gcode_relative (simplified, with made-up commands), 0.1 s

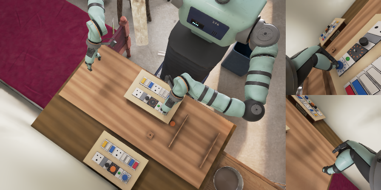R 511 -352 170, 0 0 -100, 100 0 0, 36, tips 13 6 104, 13 72 105, 5 36 63. L 494 45 100, 0 0 -100, -100 0 0, 0, tips 13 -35 104, 14 -44 105, 5 -37 61. Base. Camera 708 57 1107, -20 -13 -97, -55 83 0

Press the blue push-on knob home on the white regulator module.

T1 G91 G1 X0.0 Y0.0 Z0.0 A0.0 B0.0 C0.0 S35.9
T2 G91 G1 X-0.1 Y-0.1 Z-4.0
T2 M100 (middle) 0.0 -0.1 -1.2
